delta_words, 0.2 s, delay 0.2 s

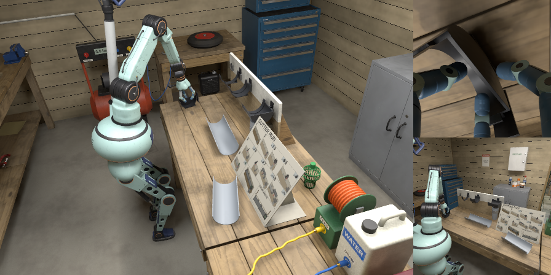R -195 1008 1875, 16 98 7, 55 -15 82, 36, tips 0 -26 147, 23 13 147, -22 13 147. Base. Camera 1068, -4 58 81, 100 6 0

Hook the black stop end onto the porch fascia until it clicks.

R right 4 down 25 away 3 tipaway 0 open 1t500500500i500500500m500500500 B500500500
